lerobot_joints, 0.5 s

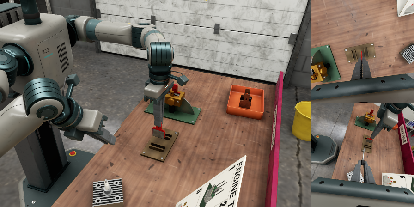R joints 62 66 -30 105 -73 96 -50, 560 -376 183, 22 53 -82, 97 -8 21, 11. L joints 95 -11 -79 56 89 -101 58, 646 -166 113, -1 0 -100, -15 -99 0, 3. Torso joints 630. Base. Camera 862 -876 695, -25 79 -56, 95 31 0
{"right_j1.pos": 62.0, "right_j2.pos": 66.4, "right_j3.pos": -29.5, "right_j4.pos": 104.9, "right_j5.pos": -73.2, "right_j6.pos": 95.8, "right_j7.pos": -49.7, "right_grip.pos": 9, "left_j1.pos": 95.3, "left_j2.pos": -10.7, "left_j3.pos": -78.8, "left_j4.pos": 55.9, "left_j5.pos": 88.8, "left_j6.pos": -101.2, "left_j7.pos": 58.3, "left_grip.pos": 3, "t1.pos": 629.5, "forward.pos": 0.0, "left.pos": 0.0, "turn_left.pos": 0.0}

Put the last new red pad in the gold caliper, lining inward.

{"right_j1.pos": 61.9, "right_j2.pos": 66.4, "right_j3.pos": -29.5, "right_j4.pos": 105.0, "right_j5.pos": -73.2, "right_j6.pos": 95.7, "right_j7.pos": -49.7, "right_grip.pos": 0, "left_j1.pos": 99.3, "left_j2.pos": -11.0, "left_j3.pos": -76.6, "left_j4.pos": 53.9, "left_j5.pos": 90.6, "left_j6.pos": -104.5, "left_j7.pos": 29.5, "left_grip.pos": 0, "t1.pos": 630.3, "forward.pos": 0.0, "left.pos": -0.1, "turn_left.pos": 0.0}
